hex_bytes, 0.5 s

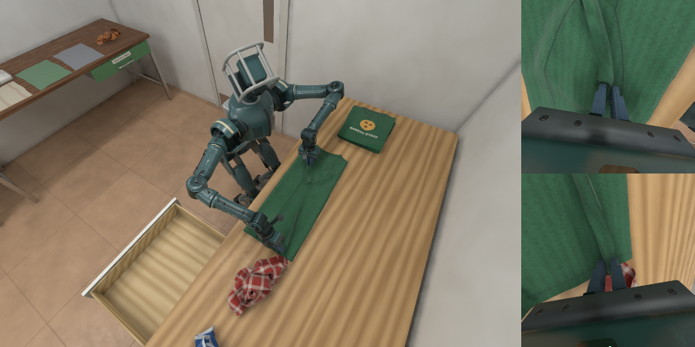R 51 1076 333, 44 85 -28, 71 -52 -47, 11. L 242 1074 816, 16 98 -11, -82 19 54, 10. Base. Camera 1902, -3 82 57, 100 4 0

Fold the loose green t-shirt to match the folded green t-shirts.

8087D48019B37F17FBD0E7F48257F36F07F87E9D46800800800
